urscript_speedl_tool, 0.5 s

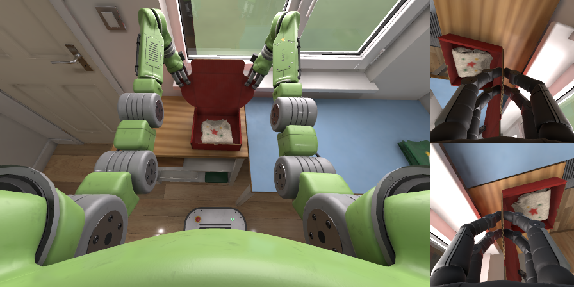R 164 517 588, -25 97 7, -25 1 -97, 0, tips 18 -5 145, 18 7 145, -18 8 145, -18 -4 145. L -142 514 597, 25 97 6, -19 -1 98, 0, tips 18 6 146, 18 -6 146, -18 -7 146, -18 5 146. Base. Head 0 62. Camera 775, 0 88 47, 100 0 0

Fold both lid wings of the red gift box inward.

speedl(in_tool([-0.004, 0.024, 0.002, 0.15, 0.00, 0.60]), a=5) # right
rq_move(255) # right
set_thumb([0.000, 0.000, 0.000]) # right
set_index([0.000, 0.000, 0.000]) # right
set_middle([0.000, 0.000, 0.000]) # right
set_ring([0.000, 0.000, 0.000]) # right
speedl(in_tool([-0.003, -0.024, -0.001, -0.14, 0.00, -0.61]), a=5) # left
rq_move(255) # left
set_thumb([0.000, 0.000, 0.000]) # left
set_index([0.000, -0.002, 0.001]) # left
set_middle([0.000, 0.000, 0.000]) # left
set_ring([0.000, 0.000, 0.000]) # left
set_base([0.000, 0.000, 0.000])
set_head([0.00, 0.00])
